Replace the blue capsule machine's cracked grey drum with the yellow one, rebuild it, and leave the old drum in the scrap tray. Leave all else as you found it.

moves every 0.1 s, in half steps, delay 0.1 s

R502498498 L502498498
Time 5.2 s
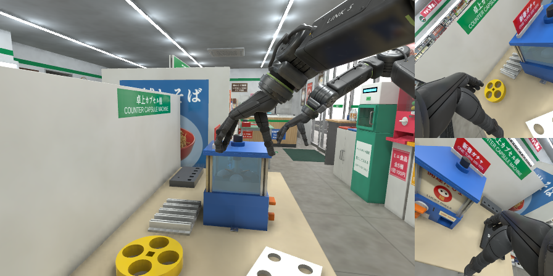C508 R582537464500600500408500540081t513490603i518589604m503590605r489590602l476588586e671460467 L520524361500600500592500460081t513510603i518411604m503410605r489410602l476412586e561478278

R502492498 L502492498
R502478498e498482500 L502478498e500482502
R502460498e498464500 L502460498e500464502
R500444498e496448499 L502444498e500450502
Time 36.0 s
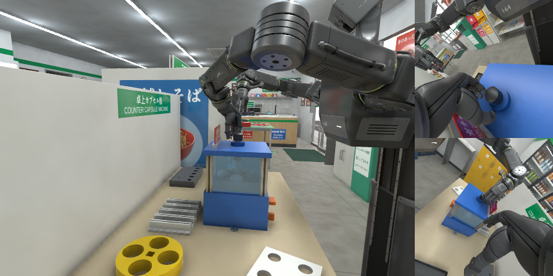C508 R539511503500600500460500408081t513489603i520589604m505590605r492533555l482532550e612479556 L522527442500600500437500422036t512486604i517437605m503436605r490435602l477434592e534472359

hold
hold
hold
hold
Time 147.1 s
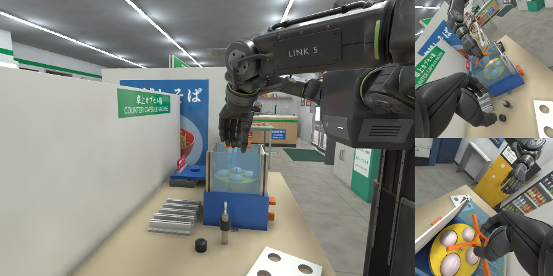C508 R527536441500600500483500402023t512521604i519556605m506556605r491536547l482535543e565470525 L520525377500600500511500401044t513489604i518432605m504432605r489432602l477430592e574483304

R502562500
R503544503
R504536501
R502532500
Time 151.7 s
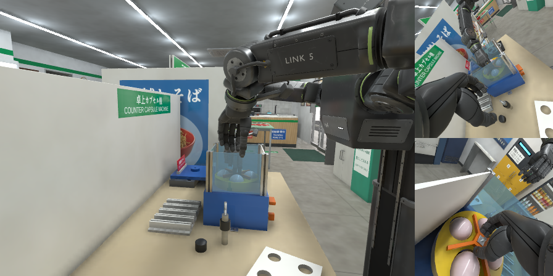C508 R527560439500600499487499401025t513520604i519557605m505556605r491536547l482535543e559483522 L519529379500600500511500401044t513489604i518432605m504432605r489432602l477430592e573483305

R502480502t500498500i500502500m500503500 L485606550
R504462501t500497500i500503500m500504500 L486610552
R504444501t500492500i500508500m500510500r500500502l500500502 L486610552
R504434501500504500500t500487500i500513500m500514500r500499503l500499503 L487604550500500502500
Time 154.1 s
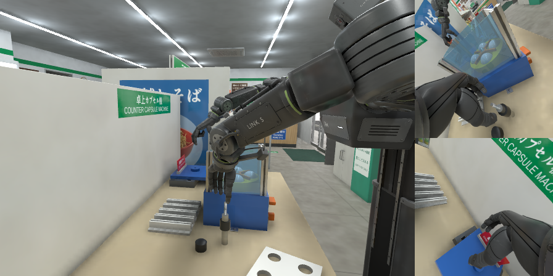C508 R495547511500600499402500481058t513504605i519574605m505575605r492533556l482533550e584479544 L514562395500600500511500401044t513489604i518432605m504432605r489432602l477430592e554487317

R461590594502544500500
R462586590504542501500
R469572575504536501500
R477554556502526500500
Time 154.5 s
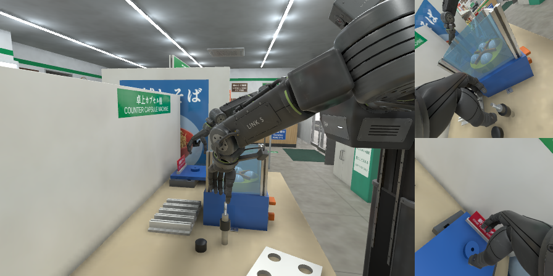C508 R488562527501600499400501506058t513504605i519574605m505575605r492533556l482533550e579487542 L514562395500600500511500401044t513489604i518432605m504432605r489432602l477430592e554487317

R489532532502516502500
hold
hold
hold
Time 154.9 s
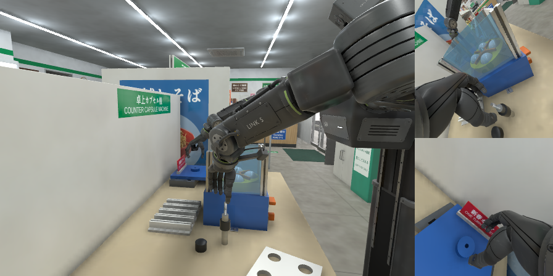C508 R485567533500600500401500515058t513504605i519574605m505575605r492533556l482533550e576491540 L514562395500600500511500401044t513489604i518432605m504432605r489432602l477430592e554487317

hold
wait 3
R503500497
hold
hold
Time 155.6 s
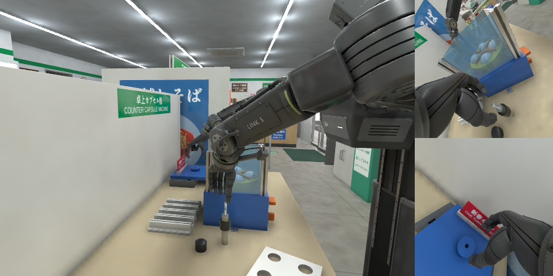C508 R485568532500600500401500515058t513504605i519574605m505575605r492533556l482533550e576492540 L514562395500600500511500401044t513489604i518432605m504432605r489432602l477430592e554487317

hold
L502522500
R502498500 L502544500
L504564501
L504568501
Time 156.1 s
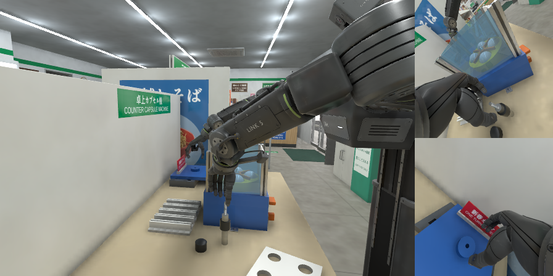C508 R485568532500600500401500515058t513504605i519574605m505575605r492533556l482533550e576492540 L514565395500600500511500401044t513489604i518432605m504432605r489432602l477430592e553488318

L504566499
L504560499
L504548499
L504538501e489514512
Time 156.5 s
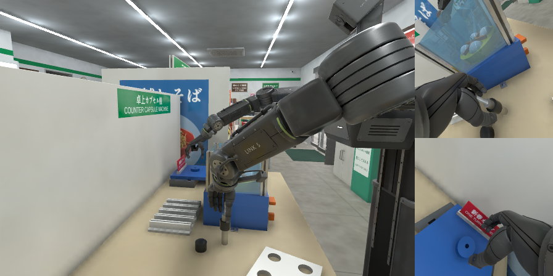C508 R485568532500600500401500515058t513504605i519574605m505575605r492533556l482533550e576492540 L514576395500600500511500401044t513489604i518432605m504432605r489432602l477430592e551494320

R502498498 L502522498
hold
hold
hold
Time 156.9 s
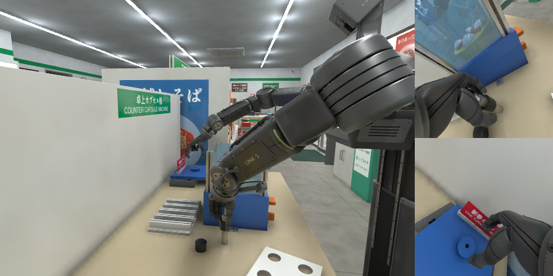C508 R485568532500600500401500515058t513504605i519574605m505575605r492533556l482533550e576492540 L514581395500600500511500401044t513489604i518432605m504432605r489432602l477430592e550496322

Lt500497500i500503500m500503500r500503500l500502500
Lt500492500i500508500m500508500r500508500l500508500
Lt500488500i500512500m500512500r500512500l500512500
Lt500489500i500512500m500512500r500512500l500511500
Lt500499500i500501500m500501500r500505500l500505500
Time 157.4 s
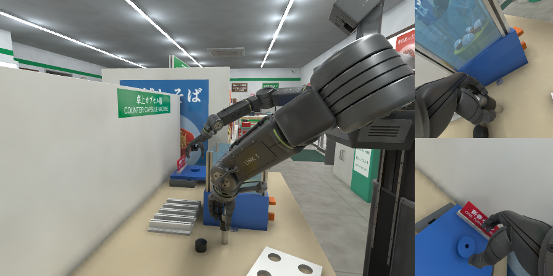C508 R485568532500600500401500515058t513504605i519574605m505575605r492533556l482533550e576492540 L514581395500600500511500401030t513482604i518440605m504440605r489440602l477438592e550496322

Lt501494498i500501499m500500499r500502500l500503500
Lt501486496i499505498m500501498l500501500
Lt502483495i499509498m500505498
L502494500t501485496
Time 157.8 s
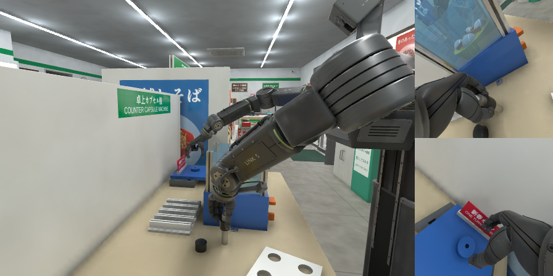C508 R485568532500600500401500515058t513504605i519574605m505575605r492533556l482533550e576492540 L514581395500600500511500401023t513478604i518442605m503442605r489446602l477444592e550496322

L502476500t501485495i500511497m500508498r500502500l500502500
L502452500t501484496i500512497r500503500l500503500
L503420503t501484495
L505392507500498500500
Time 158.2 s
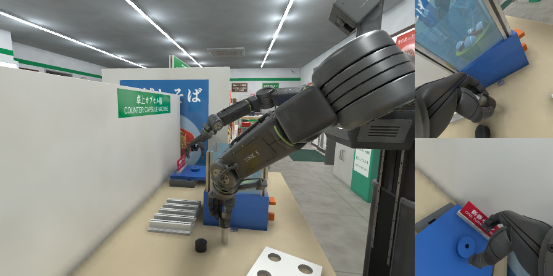C508 R485568532500600500401500515058t513504605i519574605m505575605r492533556l482533550e576492540 L514579395500600500511500401022t513477604i518443605m503442605r489447602l477446592e551494321

L507374516e515442487
L509366525500496500500e511436494
L513366536
L515370544
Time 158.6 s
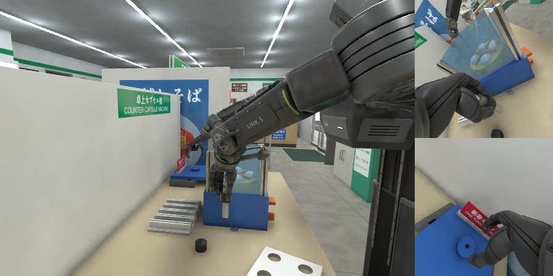C508 R485568532500600500401500515058t513504605i519574605m505575605r492533556l482533550e576492540 L514559397500600500512500401021t513477604i518443605m503443605r490449602l477447592e554485318

L517372551500498498500
L519374555500496498500e493440523
L522376558e492436527
L522378560500496500500e491434533
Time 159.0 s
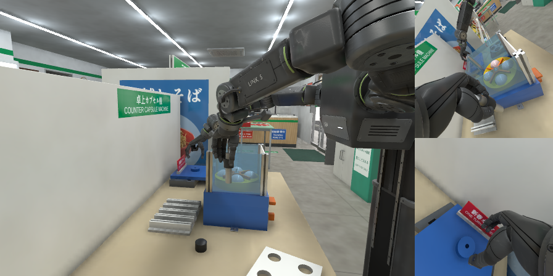C508 R485568532500600500401500515058t513504605i519574605m505575605r492533556l482533550e576492540 L517538405500600500514500401021t513477604i518443605m503443605r490449602l477447592e554476319

L525384571e484436546
L527398584500496500500e477438558
L533428601e469438577
L537460613500496500500e463442592
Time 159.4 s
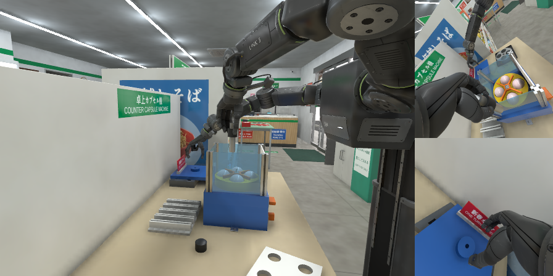C508 R485568532500600500401500515058t513504605i519574605m505575605r492533556l482533550e576492540 L520518417500600499516499401021t513477604i518443605m503443605r490449602l477447592e552464326

L537508613e460456600
L533550600502496500500e460472598
L522584566e464496578
L513598534e469510555
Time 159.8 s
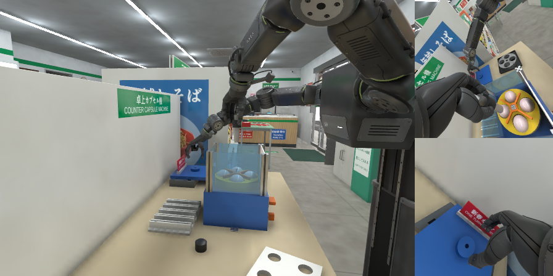C508 R485568533500600500401500515058t513504605i519574605m505575605r492533556l482533550e576492540 L526516435501600499518499402021t513477604i518443605m503443605r490449602l477447592e546456342

L507588508502498500500
L505568497
L503548495
L503536497
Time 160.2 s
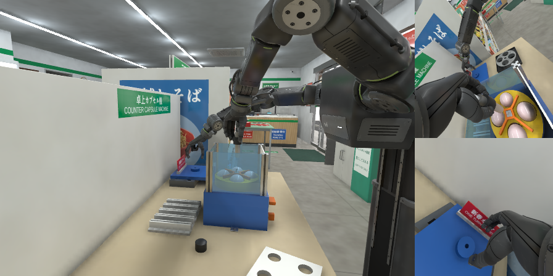C508 R485568533500600500401500515058t513504605i519574605m505575605r492533556l482533550e576492540 L527531440501600499520499402021t513477604i518443605m503443605r490449602l477447592e541457350

L502532498
L502528498t500484495m501507498
L502520498
hold
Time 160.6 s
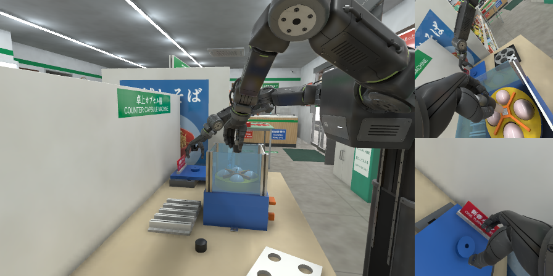C508 R485568533500600500401500515058t513504605i519574605m505575605r492533556l482533550e576492540 L527537440501600500520500402021t513477604i518443605m503443605r490449602l477447592e540459351

hold
hold
hold
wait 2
L503500495502500502500
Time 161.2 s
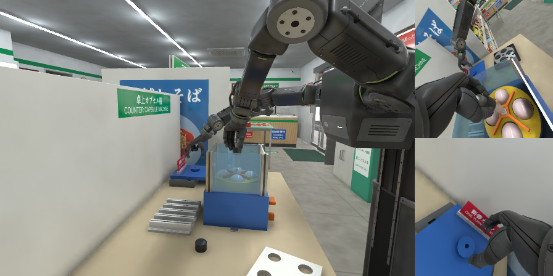C508 R485568533500600500401500515058t513504605i519574605m505575605r492533556l482533550e576492540 L527539440501600500520500402021t512477604i518443605m503442606r490449602l477447592e539459352

L503504495503500503500e498512491
L503506495e496520489
L505508497e494522490
L503510497502500500500e493520494
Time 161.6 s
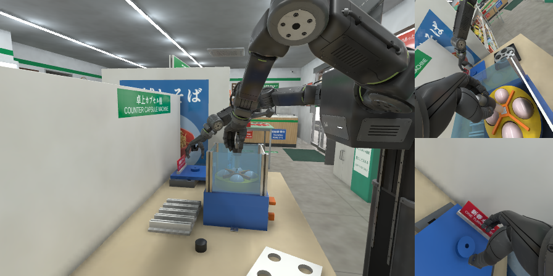C508 R485568533500600500401500515058t513504605i519574605m505575605r492533556l482533550e576492540 L527540439499600501520501402021t512477604i518443605m503442606r490449602l477447592e539461351

L503510497
hold
hold
hold
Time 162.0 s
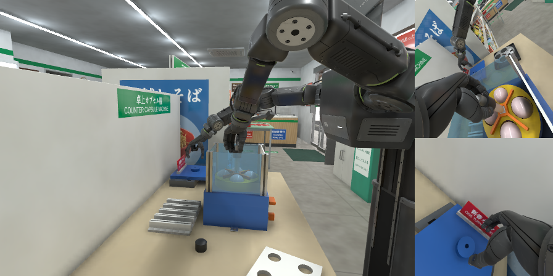C508 R485568533500600500401500515058t513504605i519574605m505575605r492533556l482533550e576492540 L527541439499600502520502402021t512477604i518443605m503442606r490449602l477447592e539463350

Lt502484495
hold
hold
L502502498
L502506498500504500500
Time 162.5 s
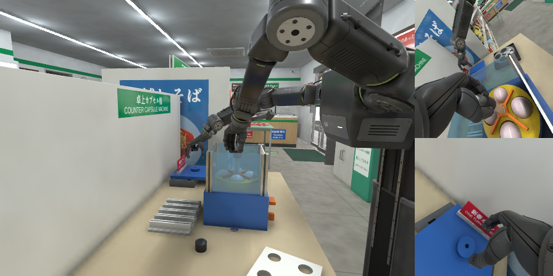C508 R485568533500600500401500515058t513504605i519574605m505575605r492533556l482533550e576492540 L527541439499600502520502402021t512477604i518443605m503442606r490449602l477447592e538463350

L502506498500528502500e489546485
L502504498500554502500
L502502498500578500500
L502500498500594498500
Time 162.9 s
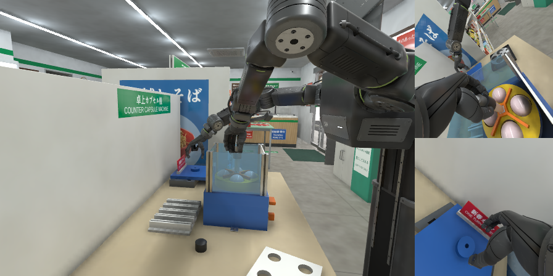C508 R485568533500600500401500515058t513504605i519574605m505575605r492533556l482533550e576492540 L527542439499600501507501400021t513477604i518444605m503443606r490449602l477447592e537468348

L502500498500604498500
L502500498502608498500
L504500499502610498500e476560564
L504500499502610498500e479536577
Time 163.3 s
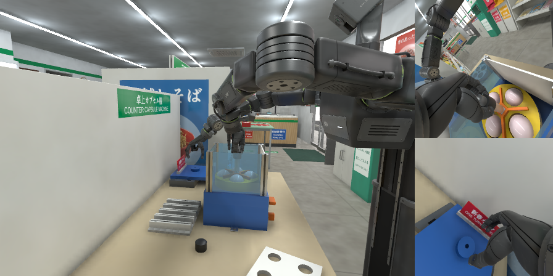C508 R485568532500600500401500515058t513504605i519574605m505575605r492533556l482533550e576492540 L527542439500600501453501412021t513477604i518444605m503443605r490449602l477447592e534484350

L504498499500590498500e484506574
L504492499500556500500
L504490499e496484528
Le500486510
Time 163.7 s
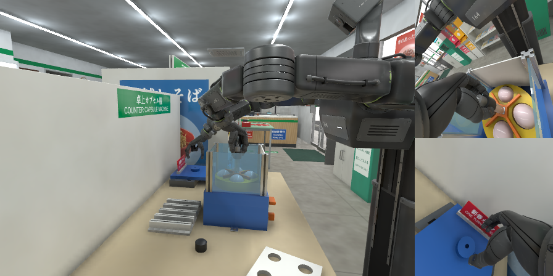C508 R485568533500600500401500515058t513504605i519574605m505575605r492533556l482533550e576492540 L527542439502600502414502448022t513478604i518445605m503444605r489449602l477447592e531487360

Re493496496 L506492499
hold
hold
L504492499
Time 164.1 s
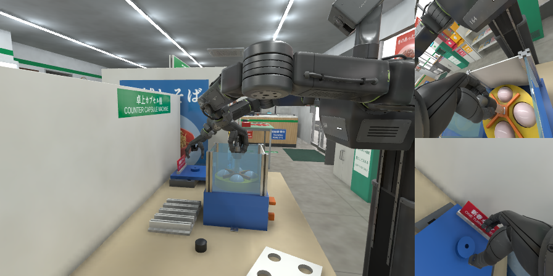C508 R485568533500600500401500515058t513504605i519574605m505575605r492533556l482533550e576491540 L527542439501600502413502451022t513479604i518445605m503444605r489449602l477447592e531486361

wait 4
L504494499t500490498i499505499m500503499
Lt500501500i500501500m500501500
Li500499500m500499500r500499500l500499500
Lt500501500i500498500m500498500r500498500l500498500
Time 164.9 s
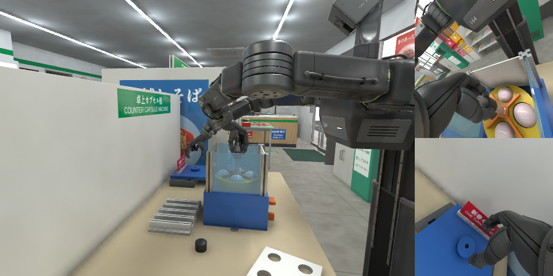C508 R485568533500600500401500515058t513504605i519574605m505575605r492533556l482533550e576491540 L527541439501600502413502451024t513481605i518445605m503444606r489449602l477447592e531485361

Lt500501500i500497500m500497500r500497500l500497500
Lt500501500i500497500m500497500r500496500l500496500
Lt500504500i500494500m500494500r500489500l500490500
Ll500490500
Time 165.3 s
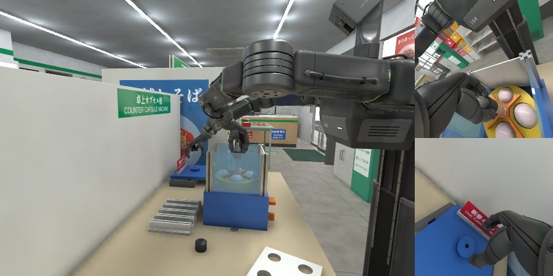C508 R485568533500600500401500515058t513504605i519574605m505575605r492533556l482533550e576491539 L527541439501600502413502451029t513483605i518441605m503441606r489445602l476443592e531485362

Lt500502500
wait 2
Lt499499500
L510500502500492500500
L525500508498476502500
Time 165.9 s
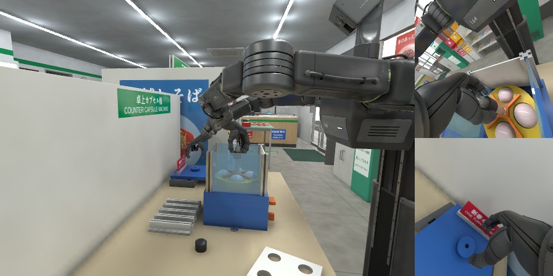C508 R485568533500600500401500515058t513504605i519574605m505575605r492533556l482533550e576491540 L527541439501600502413502451036t513485605i518437605m503436606r489436602l476434592e531485362

L518500518495462503500
L495500534498454502500
L466500523500454500500
L444500492500458500500t500492499
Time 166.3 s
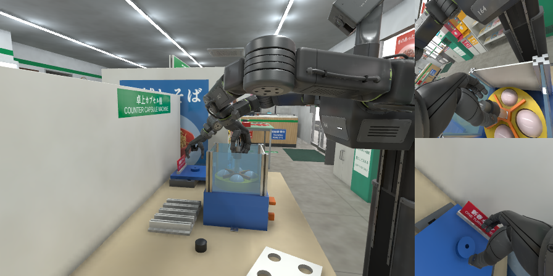C508 R485568532500600500401500515058t513504605i519574605m505575605r492533556l482533550e576491540 L529541442500600499423500437042t513491605i518437605m503436606r489436602l476434592e531484360

L459500456500470500500t500492499e510494453
L496498434500482500500t500498500
L539498433t500501500
L565500437
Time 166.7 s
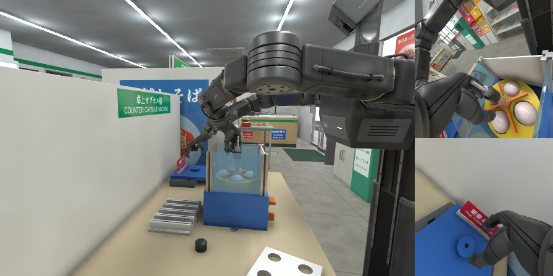C508 R485568533500600500401500515058t513504605i519574605m505575605r492533556l482533550e576491540 L522541439500600500437500422037t513483604i517431606m503436606r489436602l476434592e532483355

L569500458i501511499
L557500492500502500500i500504499m502510498
L530500531i499500500r502508499e488494534
L496500565m500501499e479494567
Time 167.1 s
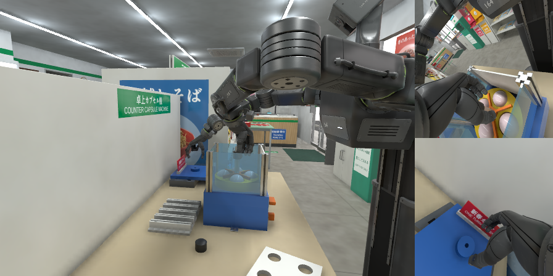C508 R485568532499600500401499515058t513504605i519574605m505575605r492533556l482533550e576491539 L532541432500600500438500422035t513485604i518438605m503436605r489434602l476434592e535482346

L470500573m500499500r500501500e477504577
L453500563e480514571
L446498529i501500500r500499500e489514543
L439500487t492494500
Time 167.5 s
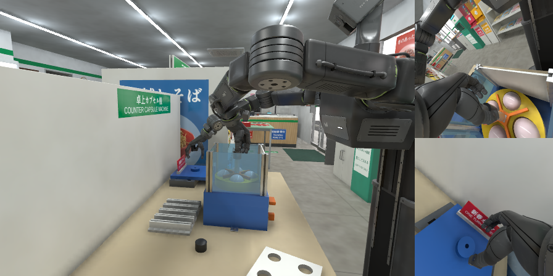C508 R485568533500600500401500515058t513504605i519574605m505575605r492533556l482533550e576491539 L529542442501600499438500422042t520491605i517436605m503437605r490437602l476434592e532482356

L461500454t493491499
L502500435t498497500
L541498433t501500500
L567498437e523486433
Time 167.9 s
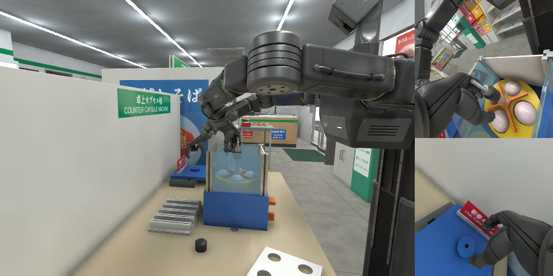C508 R485568533500600500401500515058t513504605i519574605m505575605r492533556l482533550e576491539 L522542439500600500438500422038t511484604i517431605m504437605r490436602l476434592e532484354

L569500458i501511500m501504500
L557500492i500505500m502510499
L530500531i500501500m500504500r501508500
L498500563m500501500r500503500
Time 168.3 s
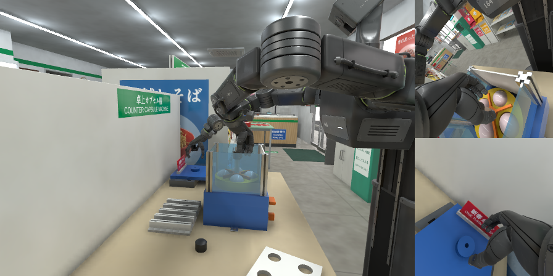C508 R485567532499600500401499515058t513504605i519574605m505575605r492533556l482533550e576491539 L532542432500600500438500422036t513485604i518438605m504436605r489434602l476434592e535482346

L470500571i500499500m500499500r500501500
L453500563m500499500r500499500
L445498529e488512546
L439498489t492494500e498506508
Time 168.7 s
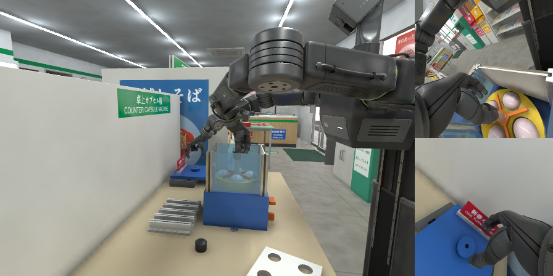C508 R485568533500600500401500515058t513504605i519574605m505575605r492533556l482533550e576491539 L529542442501600499437500422041t520490605i518437605m504437605r490436602l476434592e532483356

L461500454t493491499
L502500435t498497500
L543498434
L567500437t501501500
